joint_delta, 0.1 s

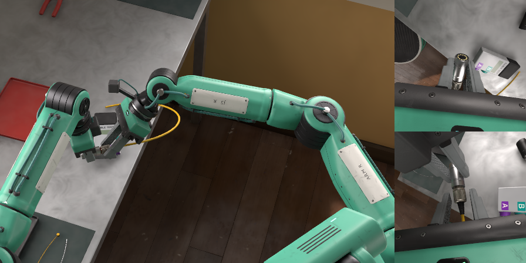R joints 98 -3 -88 59 -51 60 -26, 622 262 133, -17 72 -68, 96 -4 -28, 32. L joints 105 51 -88 90 104 -99 -51, 622 310 136, 0 -10 -99, 100 -3 1, 22. Torso joints 479. Camera -179 367 1345, 53 -22 -82, -33 -94 4

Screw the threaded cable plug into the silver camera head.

R578538405655337315542500 L498501500501499502500478 T502
